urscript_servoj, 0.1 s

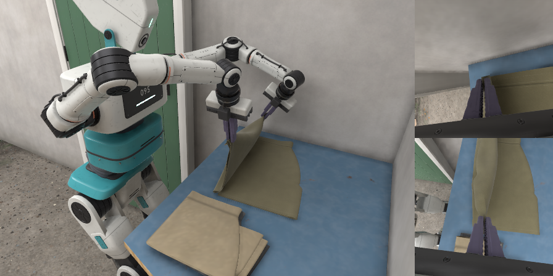R joints 128 10 -116 88 -39 61 -30, 429 70 1033, -5 34 -94, 100 0 -5, 4. L joints 110 50 -125 73 97 -109 -79, 417 492 932, -47 34 -81, 87 0 -50, 5. Torso joints 326. Base. Camera 758 -747 1533, -39 77 -50, 89 46 1
servoj([2.2259, 0.1752, -2.0227, 1.5307, -0.6725, 1.0580, -0.5175]) # right
rq_move(247) # right
servoj([1.9210, 0.8745, -2.1880, 1.2753, 1.6855, -1.9039, -1.3869]) # left
rq_move(244) # left
set_torso([0.326])
set_base([0.000, 0.000, 0.0000])

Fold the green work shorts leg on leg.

servoj([2.1890, 0.1646, -2.0415, 1.5044, -0.7051, 1.0322, -0.5391]) # right
rq_move(255) # right
servoj([1.8988, 0.8566, -2.1832, 1.2530, 1.6777, -1.8841, -1.3934]) # left
rq_move(248) # left
